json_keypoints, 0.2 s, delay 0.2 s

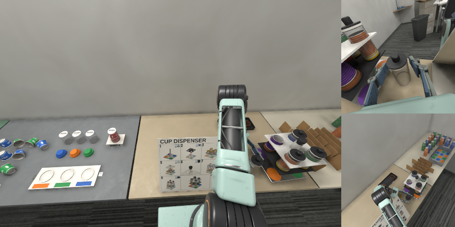R 312 -345 96, -82 -40 -42, -44 90 0, 71. Base. Camera 2 130 773, 72 -4 -69, -6 -100 0
{"arm": {"points": [410.2, -297.0, 145.9, 332.2, -385.8, 96.0, 292.4, -304.5, 95.7]}, "base": [0.0, 0.0, 0.000]}

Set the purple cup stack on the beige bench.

{"arm": {"points": [417.9, -293.9, 149.2, 341.6, -384.8, 97.9, 299.3, -298.4, 97.9]}, "base": [0.0, -0.1, 0.000]}
